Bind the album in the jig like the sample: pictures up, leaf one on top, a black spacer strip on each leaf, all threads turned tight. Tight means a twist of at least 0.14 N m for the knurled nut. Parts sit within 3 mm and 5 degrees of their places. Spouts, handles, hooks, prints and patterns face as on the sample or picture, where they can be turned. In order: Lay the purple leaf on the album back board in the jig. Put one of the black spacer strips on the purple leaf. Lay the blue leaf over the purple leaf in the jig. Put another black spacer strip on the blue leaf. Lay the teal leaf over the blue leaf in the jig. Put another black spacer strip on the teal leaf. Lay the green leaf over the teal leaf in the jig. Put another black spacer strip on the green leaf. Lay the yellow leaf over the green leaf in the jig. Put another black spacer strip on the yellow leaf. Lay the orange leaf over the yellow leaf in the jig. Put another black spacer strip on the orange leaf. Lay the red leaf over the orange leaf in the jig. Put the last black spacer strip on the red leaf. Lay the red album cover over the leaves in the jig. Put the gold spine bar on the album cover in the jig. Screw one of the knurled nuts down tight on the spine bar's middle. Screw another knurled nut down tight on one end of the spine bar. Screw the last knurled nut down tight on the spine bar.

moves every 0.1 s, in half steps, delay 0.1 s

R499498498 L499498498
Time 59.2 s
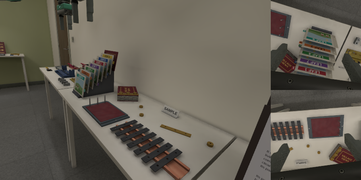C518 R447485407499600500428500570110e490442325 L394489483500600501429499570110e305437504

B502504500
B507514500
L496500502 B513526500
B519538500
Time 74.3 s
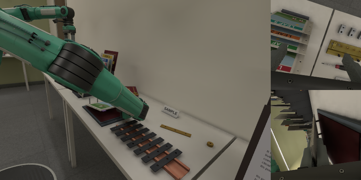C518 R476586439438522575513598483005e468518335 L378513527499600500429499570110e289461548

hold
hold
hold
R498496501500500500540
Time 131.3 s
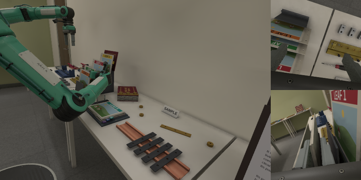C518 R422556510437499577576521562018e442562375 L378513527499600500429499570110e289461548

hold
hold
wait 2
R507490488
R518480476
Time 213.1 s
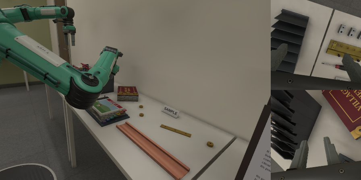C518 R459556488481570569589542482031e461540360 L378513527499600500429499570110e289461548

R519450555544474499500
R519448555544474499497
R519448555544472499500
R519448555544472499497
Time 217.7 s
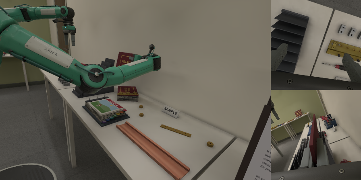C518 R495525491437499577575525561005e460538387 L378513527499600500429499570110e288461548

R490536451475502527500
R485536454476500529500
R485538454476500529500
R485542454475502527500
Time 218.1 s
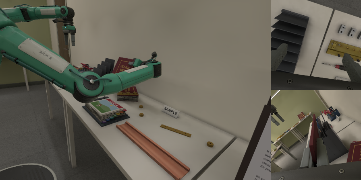C518 R493533480437500578567550554005e459543376 L378513527499600500429499570110e288461548

R485542454475502527500
R484542452476502529500
R481544451476502529500
R481546449477500526500
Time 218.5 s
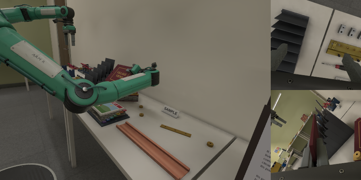C518 R490544470438502579555573541005e457547364 L378513527499600500429499570110e288461548

R480548448475500527500
R478550448475500527500
R477552447476502529500
R474554446476502529500
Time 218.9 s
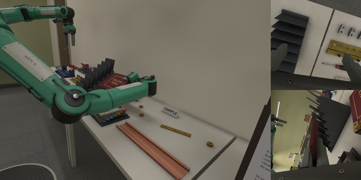C518 R486555459438504578538589526005e454550352 L378513527499600500429499570110e288461548

R472556445475500527500
R471558443475500527500e478512457
R471562443477502526500
R472560445479502525500
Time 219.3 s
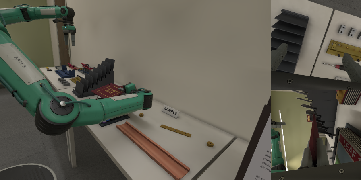C518 R481568447438506578518598508005e449552340 L378513527499600500429499570110e288461548

R477548456483500521500
R481534469487500515500
R489516485
hold
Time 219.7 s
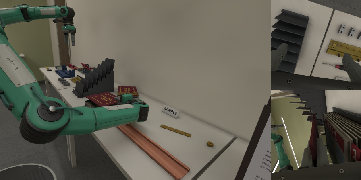C518 R477578438438506578505600496005e445553333 L378513527499600500429499570110e289461548

R497496499500498500500
hold
hold
hold
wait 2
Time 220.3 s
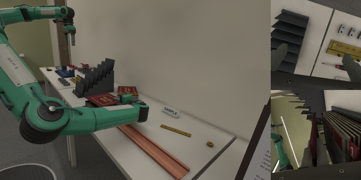C518 R477578438437507577505600496005e445553332 L378513527499600500429499570110e289461548

R496496502
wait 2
R497498499
hold
R497502499
R500506500
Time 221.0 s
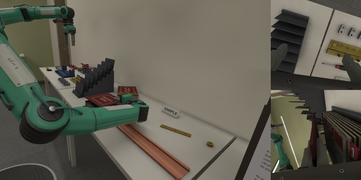C518 R476578438437507577505600496005e445553332 L378513527499600500429499570110e289461548

R500508500
R498508501
R497510499
R497512499
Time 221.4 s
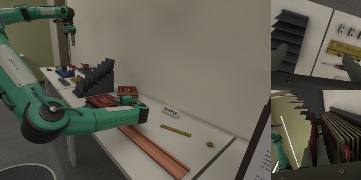C518 R477580439437507577505600496005e445554334 L378513527499600500429499570110e289461548

R497510499
R497504499
hold
hold
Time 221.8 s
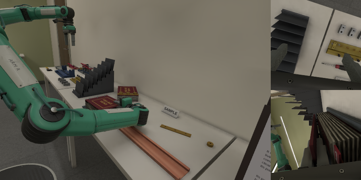C518 R477583438437507577505600496005e445554335 L378513527499600500429499570110e289461548

hold
R498498501500500500510
hold
hold
hold
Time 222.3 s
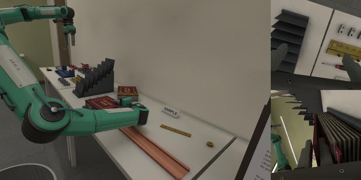C518 R477582439437507577505600496014e445554335 L378513527499600500429499570110e289461548

hold
hold
R509500482
R524500467
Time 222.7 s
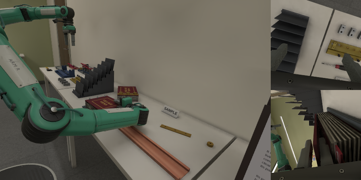C518 R477582439437507577505600496014e445554335 L378513527499600500429499570110e289461548

R535502453
R541500446
R540492444
R539480451497502499500
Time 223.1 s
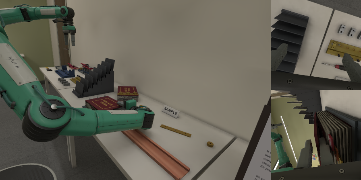C518 R483583430437507577505600495015e447552333 L378513527499600500429499570110e289461548

R532482469481512498500
R528490485465522496505
R523498492456526496500
R522506494454528497504
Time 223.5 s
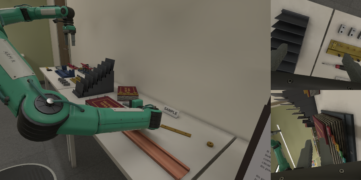C518 R491580423444518581505598482018e449545326 L378513527499600500429499570110e289461548

R522508494454530497500
R523508493454530497500
R523506492456528496500
R523504492455528494505
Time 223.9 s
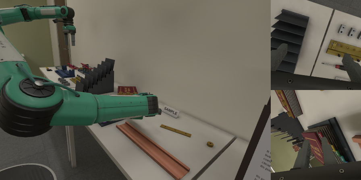C518 R497582422462547580499586449022e451533316 L378513527499600500429499570110e289461548

R522506490454528495500
R521504488453528498503
R521504488454528497500
R520502486454528497500
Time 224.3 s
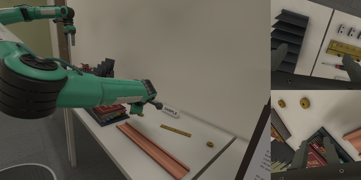C518 R502584420479573564487563424030e456522314 L378513527499600500429499570110e289461548

R522502485454528497500
R522502485454528495505
R519502484454530495500
R517500485454530497503
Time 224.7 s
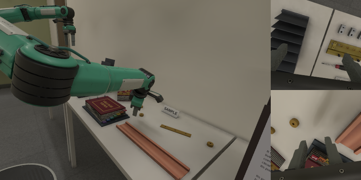C518 R507585417492592539471535411035e460519319 L378513527499600501429499570110e289461548

R517504485454528497500
R516510486456526496500
R509524491472518498500
R502534495487508500500
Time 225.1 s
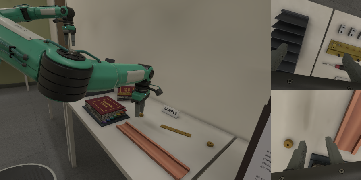C518 R511587414499600507453506412038e464521330 L378513527499600501429499570110e289461548

R498522496
R497506499
hold
hold
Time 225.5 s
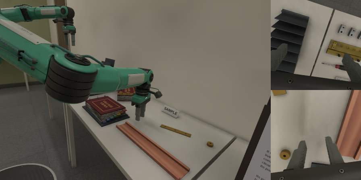C518 R512592413499600501450501414038e465524333 L378513527499600500429499570110e289461548

hold
B504493500
B511481500
B518468501
B523459500
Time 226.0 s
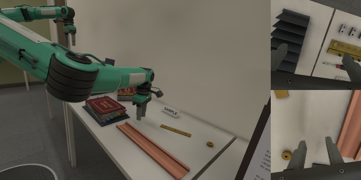C518 R514591413500600501450501413038e468524332 L380513527500600500429500570110e292461547

B527452500
B529449500
B527451500
B524457500
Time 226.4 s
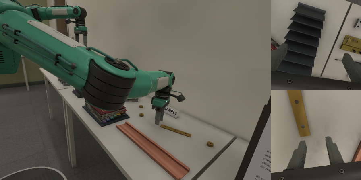C518 R538592407499600501450501413038e491524326 L405513520499600500429499570110e315461541

B519466500
B513478500
B506490500
R492492502
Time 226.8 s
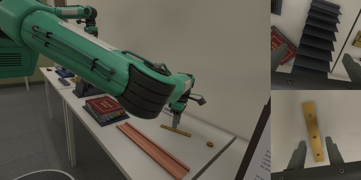C518 R556593402499600501450501413038e508523321 L422513515499600501429499570110e331461537

hold
hold
hold
hold
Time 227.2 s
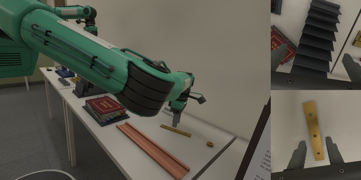C518 R555592402499600501450501413038e508524321 L421513516500600500429499570110e332461537

hold
hold
hold
hold
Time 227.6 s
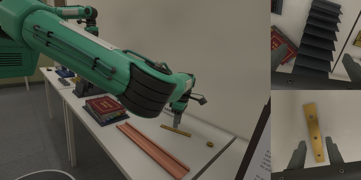C518 R555592402499600501450501413038e508524321 L422513516499600500429499570110e332461537

R500512500
R500526500
R498530501
R498526501
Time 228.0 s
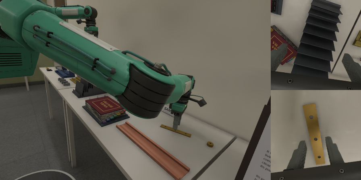C518 R556596402499600501450500413038e508525322 L422513516499600500429499570110e332461537

R498520501
R498510501
R498502501
hold
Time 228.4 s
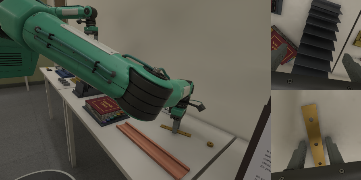C518 R556600402499600501450500413038e507527323 L422513516499600500429499570110e332461537

R497498499499500498462
hold
hold
hold
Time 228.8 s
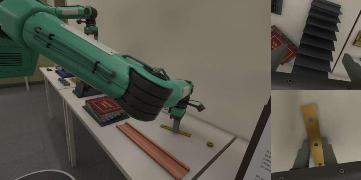C518 R556600402500600501450501413023e507527323 L422513516499600500429499570110e332461537

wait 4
R499496498
hold
hold
hold
R496480500
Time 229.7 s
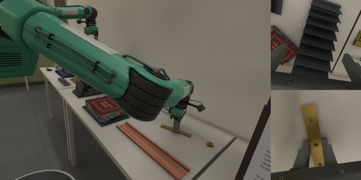C518 R556600402500600501450501413023e507527323 L422513516499600500429499570110e332461537

R488458503
R473438513
R451426523500498500500
R433430532500492500500
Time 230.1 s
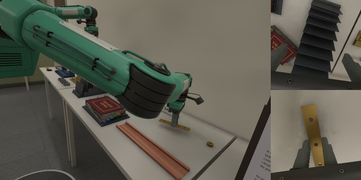C518 R552591404500600501450501413023e508524322 L422513516499600500429499570110e332461537

R420446537500484500500
R410468543500474500500
R404488545500468500500
R400496547499464503500
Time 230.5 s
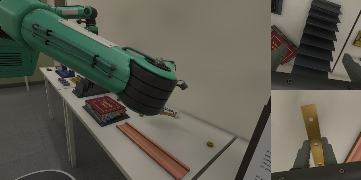C518 R534581412501600501464501407023e509522321 L422513516499600500429499570110e332461537

R401498549499464503500
R403498548500464500500
R402496546502464499500
R402496546500464500500
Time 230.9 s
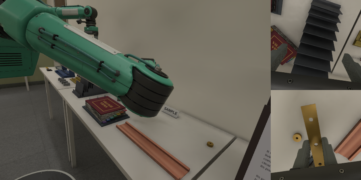C518 R513581422500600501490501400023e509527327 L422513516499600500429499570110e332461537

R403498548500464500500
R403498548500464500500
R400496547500464500500
R400496547501464502500
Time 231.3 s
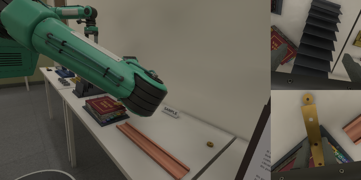C518 R492581432500600501518501402023e508532339 L422513516499600500429499570110e332461537

R402498546501466502500e493520574
R402496546500466500500
R404496545500464500500
R404498545500464500500
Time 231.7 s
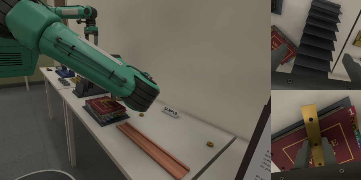C518 R471580443500600501543501410023e507537355 L421513516499600500429499570110e332461537

R410496543502466499500
R429496531500474500500
R452498520501484502500
R476498511501492502500
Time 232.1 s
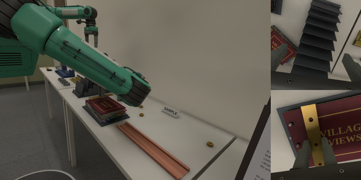C518 R453580451500600501562500422023e502542371 L421513516499600500429499570110e332461537

hold
hold
hold
hold
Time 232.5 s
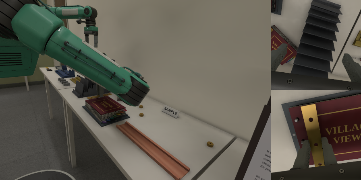C518 R452580452500600501564501423023e501542374 L421513516499600500429499570110e332461537

hold
hold
R500500496
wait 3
R489498510
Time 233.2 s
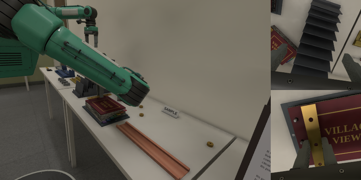C518 R452581451500600501564501423023e501542374 L421513516499600500429499570110e332461537

R479500521e497490537
R475504527e503480543
R477506526e497486537
R486508513
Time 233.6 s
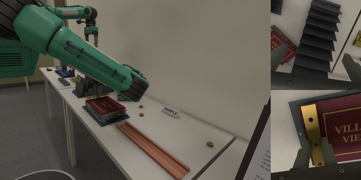C518 R448582456500600501564501423023e501540380 L421513516499600500429499570110e332461537

R495510503
R498512496
R500510496
R501510497
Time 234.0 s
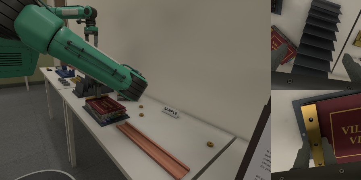C518 R446584457500600501564501423023e500541382 L421513516499600500429499570110e332461537

R499510498
hold
hold
hold
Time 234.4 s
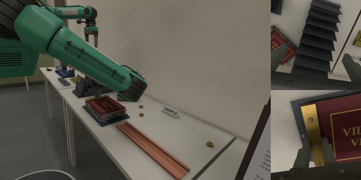C518 R446586457500600501564501423023e500541381 L421513516499600500429499570110e332461537

R499498498500500500510
R499498498500500500508
hold
hold
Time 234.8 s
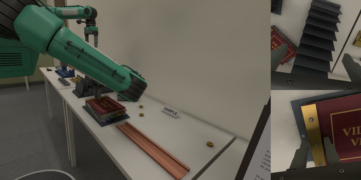C518 R446586458500600501564501423031e500541381 L421513516499600500429499570110e332461537

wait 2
R501478497
R508458498500494500500
R543462502500470500500
R580476505500444500503
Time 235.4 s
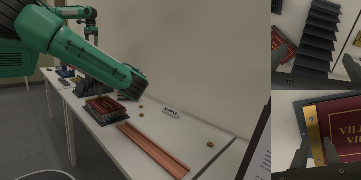C518 R448581458500600501568501426031e501539382 L421513516499600500429499570110e332461537

R602492505500430500500
R606502505500426500500
R609506506500424500500
R610506508500422500500
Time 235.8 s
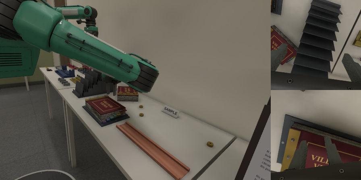C518 R470580460499600501595501470034e508529375 L422513516499600500429499570110e332461537

R609504506500422500500
R609504506499422498503
R609506506499422498500
R607510507500426500500
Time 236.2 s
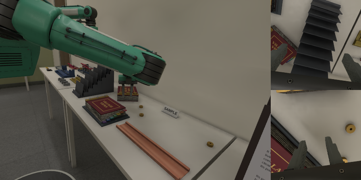C518 R494581462499600500596501528037e513521370 L421513516499600500429499570110e332461537

R596528506502432499500
R577546504502442499500
R545552501500464500500
R516544501
